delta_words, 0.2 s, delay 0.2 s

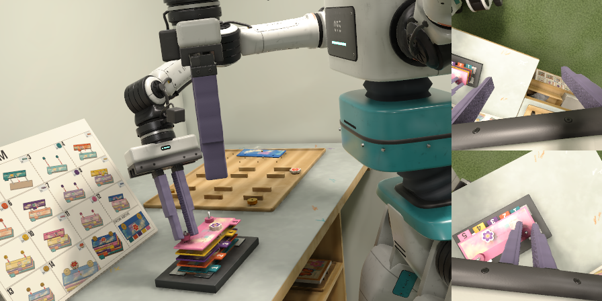R -116 373 974, 18 93 -33, -88 0 -48, 17. L -37 172 704, 0 100 0, 8 0 -100, 128. Base. Camera 462, -3 23 97, 99 11 0

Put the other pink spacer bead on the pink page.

R down 6 tipaway 0 open 40 L right 0 B500500500
